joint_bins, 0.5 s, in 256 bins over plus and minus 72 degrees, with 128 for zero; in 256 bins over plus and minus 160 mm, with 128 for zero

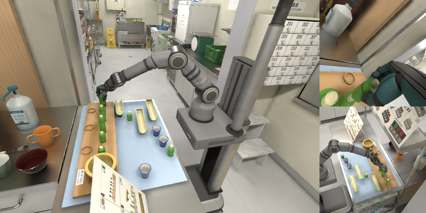R joints 1 39 -14 83 -51 29 82, 620 -200 143, 13 -18 -98, 61 -76 22, 26, tips 12 19 104, 18 58 105, 3 57 105. Torso joints 580. Base. Camera 534 706 651, -25 -81 -54, -97 25 6

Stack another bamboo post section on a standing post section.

129 130 129 127 130 127 128 35 128 128 128 128 128 128 128 128 128 128 128 128 128
